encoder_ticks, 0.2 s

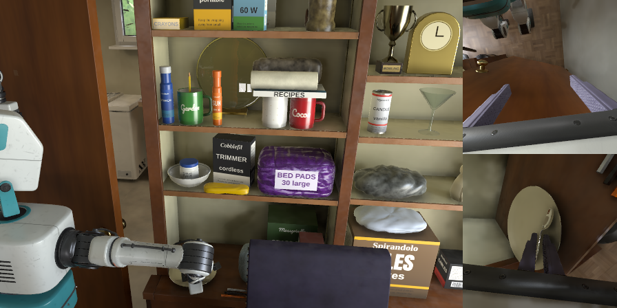R joints 51 100 -98 114 -30 -3 12, 403 -442 29, 69 21 -69, -64 -26 -72, 13. L joints 162 20 -140 60 -30 115 -157, 406 241 562, 0 0 -100, 0 100 0, 128. Torso joints 308. Camera -782 -738 1047, 92 11 -37, 12 -99 0
2631,3187,933,3348,1711,2019,2186,13,3887,2274,456,2727,1710,3356,259,128,308

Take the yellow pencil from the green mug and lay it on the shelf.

2620,3204,946,3361,1715,2024,2184,13,3888,2275,456,2728,1710,3356,259,128,308
